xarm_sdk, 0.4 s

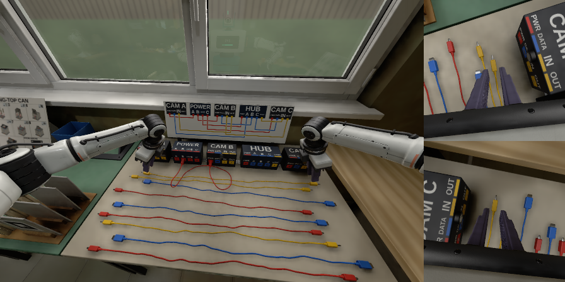R 548 -386 65, 1 -38 -92, -100 -4 0, 23. L 538 329 61, 6 38 -92, 99 -15 0, 23. Base. Camera 155 7 563, 76 7 -65, 9 -100 0
right.set_servo_cartesian([548.2, -386.0, 65.5, 179.8, -22.6, -87.9])
right.set_gripper_position(151)
left.set_servo_cartesian([538.1, 328.9, 61.2, -179.8, -22.8, 81.1])
left.set_gripper_position(151)
base.move(0.0, 0.0, 0.0)

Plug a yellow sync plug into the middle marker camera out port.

right.set_servo_cartesian([549.3, -390.6, 61.2, 180.0, -23.1, -89.1])
left.set_servo_cartesian([537.9, 329.8, 60.5, -180.2, -22.9, 82.9])
